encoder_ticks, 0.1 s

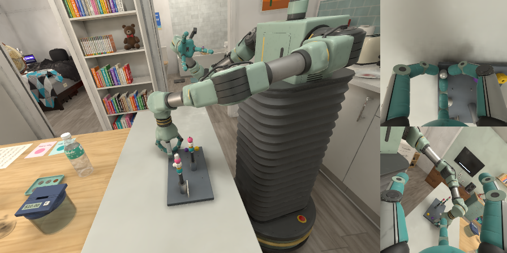R joints 41 36 -1 113 -83 99 -160, 397 -149 377, -10 99 -7, 98 11 13, 142, tips 0 -82 147, 71 41 147, -71 41 147. L joints 85 8 -107 60 -110 86 -130, 593 48 13, -1 0 -100, -92 -39 1, 21, tips 0 18 132, 16 -10 132, -16 -10 132. Torso joints 393. Base. Camera 611 660 492, -16 -85 -51, -96 25 -11
2511,2463,2039,3336,1100,3174,230,142,0,-82,147,71,41,147,-71,41,147,3014,2141,829,2734,793,3022,574,21,0,18,132,16,-10,132,-16,-10,132,393,0,0,2048

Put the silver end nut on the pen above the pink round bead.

2511,2463,2039,3336,1100,3174,230,142,0,-82,147,71,41,147,-71,41,147,3014,2141,829,2734,793,3021,574,14,0,14,132,12,-8,132,-12,-8,132,393,0,0,2048
